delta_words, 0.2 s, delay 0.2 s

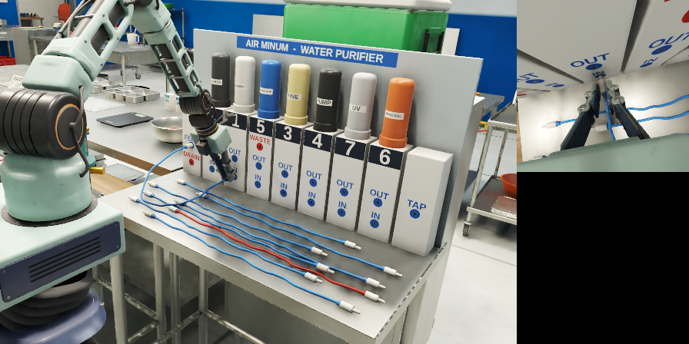R -73 499 1269, 29 87 39, 81 -1 -59, 13. Base. Camera 563, 2 36 93, 100 -5 0

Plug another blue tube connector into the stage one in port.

R right 5 up 1 away 6 tipaway 1 close 13 B500500500
